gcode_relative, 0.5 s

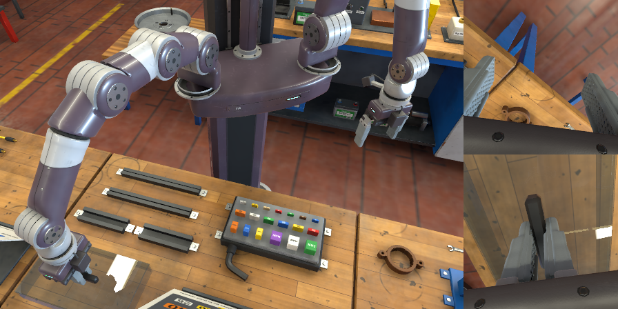R 429 -567 101, 0 0 -100, -83 55 0, 14. L 318 251 216, 0 0 -100, 0 100 0, 94. Base. Camera 816 -319 855, -64 20 -74, 29 96 0

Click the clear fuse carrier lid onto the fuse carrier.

T1 G91 G1 X-36.8 Y47.8 Z47.3 A0.0 B0.0 C0.0 S0.1
